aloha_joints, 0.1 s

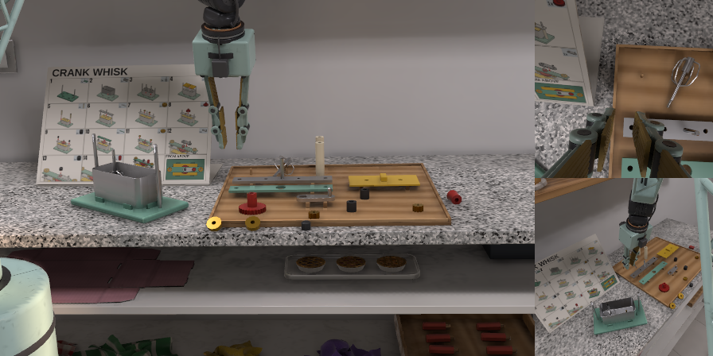R joints 75 26 115 19 29 -46, 274 -685 123, 21 -16 -97, -70 -71 -3, 27. Torso joints 49. Base. Camera -1131 209 492, 79 -55 -27, -58 -81 -3
[1.301, 0.447, 2.004, 0.331, 0.500, -0.797, 0.15, 0.049, 0.000, 0.000, 0.000]

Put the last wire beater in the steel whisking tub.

[1.305, 0.516, 1.935, 0.201, 0.482, -0.566, 0.15, 0.049, 0.000, 0.000, 0.000]
